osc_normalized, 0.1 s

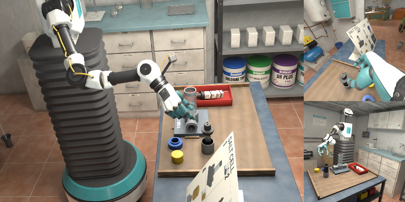R 534 -646 206, 67 0 -74, 0 -100 0, 28, tips 15 17 124, 16 76 125, 6 43 74, -10 40 66, -21 39 60. Base. Camera 439 -1656 949, -3 83 -56, 99 -2 -10

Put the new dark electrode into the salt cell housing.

[0.034, -0.001, -0.044, 0.000, 0.000, 0.000, 0.42, 0.000, 0.000, 0.000, 0.000, 0.000, 0.000, 0.000, 0.000, 0.000, 0.000, 0.000, 0.000, 0.000, 0.000, 0.000, 0.000, 0.000, 0.000]
